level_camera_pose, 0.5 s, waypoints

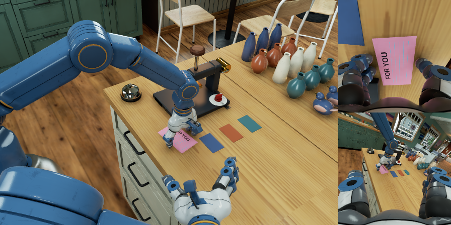R 76 541 380, 3 14 99, 95 -32 2, 115, tips 0 -72 116, 15 70 117, -15 70 117. L 56 780 718, 0 100 -1, -75 -1 -66, 79, tips 0 52 116, 15 -50 117, -15 -50 117. Camera 804, 1 68 73, 100 -2 0
R519635345503514599595468502115t500500500i500500500m500500500 L514695429500600499425499434079t500500500i500500500m500500500

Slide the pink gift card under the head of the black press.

L514696429500600499425499434070t500495499i500505499m501505499
